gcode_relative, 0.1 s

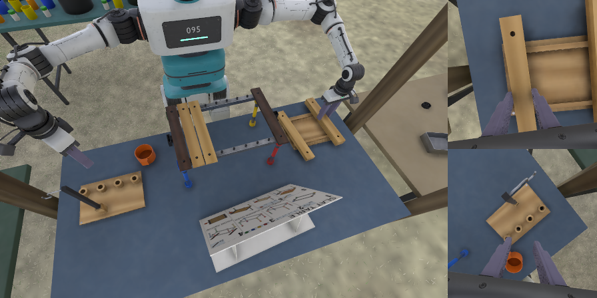R 474 -433 253, -1 0 -100, -74 -68 1, 46. L 365 576 52, 0 0 -100, 9 -100 0, 40. Base. Camera 880 -90 854, -48 15 -86, 25 97 3

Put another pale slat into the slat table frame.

T2 G91 G1 X-0.1 Y0.1 Z4.0 A0.0 B0.0 C0.0 S32.9
